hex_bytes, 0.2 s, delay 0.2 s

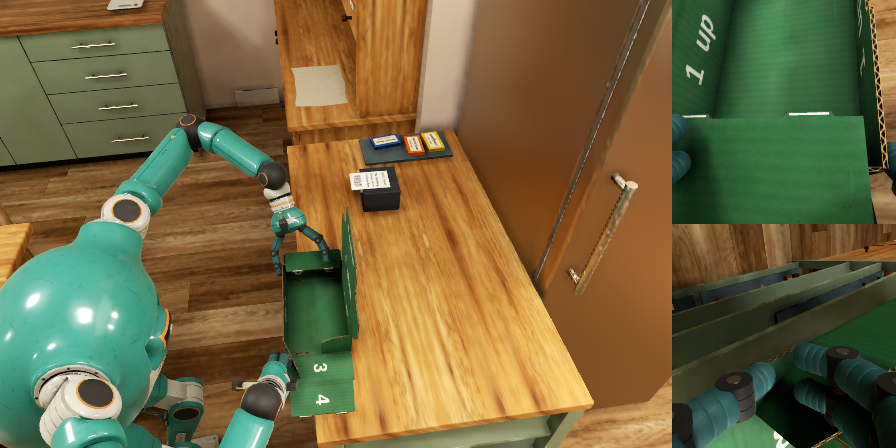R -146 1014 553, 4 75 67, -4 -66 75, 10, tips 0 -14 146, 12 13 147, -12 13 147. L -114 976 835, 29 76 -58, -95 28 -10, 110, tips 0 64 146, 12 -63 147, -12 -64 146. Base. Camera 1898, -2 71 71, 100 3 0

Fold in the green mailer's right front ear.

79F92A90880687083FEAD80080080080080080080080080080080080080080080043F800800800800800800800800800800800800
